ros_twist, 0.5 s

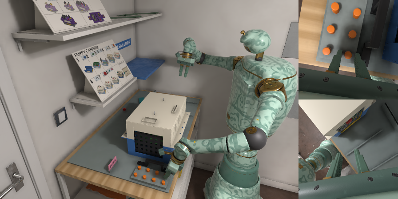R 444 -182 1242, 16 19 -97, 77 -64 0, 31. L 545 414 919, 35 -10 -93, -28 -96 -1, 31. Base. Camera 564 1175 1728, 8 -89 -45, -100 -8 -1

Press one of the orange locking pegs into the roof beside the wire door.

right_twist: {linear: {x: 0.000, y: 0.000, z: 0.000}, angular: {x: 0.00, y: 0.00, z: 0.00}}
right_gripper: {position: 0.031}
left_twist: {linear: {x: 0.000, y: 0.000, z: -0.001}, angular: {x: 0.01, y: -0.02, z: 0.00}}
left_gripper: {position: 0.000}
cmd_vel: {linear: {x: 0.000, y: 0.000}, angular: {z: 0.000}}
